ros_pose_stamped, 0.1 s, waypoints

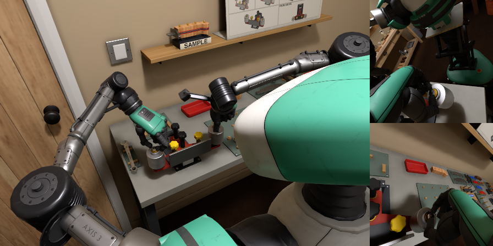R 471 -90 133, 2 1 -100, 77 -64 1, 3, tips 17 34 106, 18 60 108, 6 43 74, -10 40 66, -21 39 59. L 478 131 134, 1 -2 -100, 79 61 -1, 3, tips 17 -34 106, 18 -61 108, 6 -44 74, -10 -40 66, -22 -39 60. Base. Camera -24 263 627, 71 -34 -62, -46 -88 -5
right_pose: {position: {x: 0.4714, y: -0.0896, z: 0.1330}, orientation: {x: -0.906, y: -0.424, z: -0.012, w: 0.000}}
right_gripper: {position: 0.0028}
right_thumb: {thumb_x: 0.0172, thumb_y: 0.0338, thumb_z: 0.1064}
right_index: {index_x: 0.0180, index_y: 0.0603, index_z: 0.1079}
right_middle: {middle_x: 0.0059, middle_y: 0.0429, middle_z: 0.0741}
right_ring: {ring_x: -0.0097, ring_y: 0.0399, ring_z: 0.0661}
right_little: {little_x: -0.0213, little_y: 0.0390, little_z: 0.0594}
left_pose: {position: {x: 0.4778, y: 0.1308, z: 0.1343}, orientation: {x: 0.441, y: 0.897, z: -0.008, w: 0.007}}
left_gripper: {position: 0.0035}
left_thumb: {thumb_x: 0.0172, thumb_y: -0.0337, thumb_z: 0.1065}
left_index: {index_x: 0.0180, index_y: -0.0607, index_z: 0.1076}
left_middle: {middle_x: 0.0065, middle_y: -0.0437, middle_z: 0.0742}
left_ring: {ring_x: -0.0100, ring_y: -0.0401, ring_z: 0.0658}
left_little: {little_x: -0.0215, little_y: -0.0394, little_z: 0.0597}
base: {forward: 0.0000, left: 0.0000, turn_left: 0.000}

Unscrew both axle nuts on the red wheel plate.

right_pose: {position: {x: 0.4696, y: -0.0886, z: 0.1330}, orientation: {x: -0.909, y: -0.416, z: -0.008, w: 0.001}}
right_gripper: {position: 0.0016}
right_thumb: {thumb_x: 0.0171, thumb_y: 0.0318, thumb_z: 0.1064}
right_index: {index_x: 0.0179, index_y: 0.0564, index_z: 0.1078}
right_middle: {middle_x: 0.0058, middle_y: 0.0432, middle_z: 0.0737}
right_little: {little_x: -0.0211, little_y: 0.0390, little_z: 0.0594}
left_pose: {position: {x: 0.4764, y: 0.1300, z: 0.1346}, orientation: {x: 0.447, y: 0.895, z: -0.004, w: 0.005}}
left_gripper: {position: 0.0015}
left_thumb: {thumb_x: 0.0172, thumb_y: -0.0340, thumb_z: 0.1064}
left_index: {index_x: 0.0180, index_y: -0.0587, index_z: 0.1076}
left_middle: {middle_x: 0.0067, middle_y: -0.0439, middle_z: 0.0735}
left_ring: {ring_x: -0.0101, ring_y: -0.0409, ring_z: 0.0651}
left_little: {little_x: -0.0209, little_y: -0.0392, little_z: 0.0589}
base: {forward: -0.0007, left: 0.0003, turn_left: 0.000}
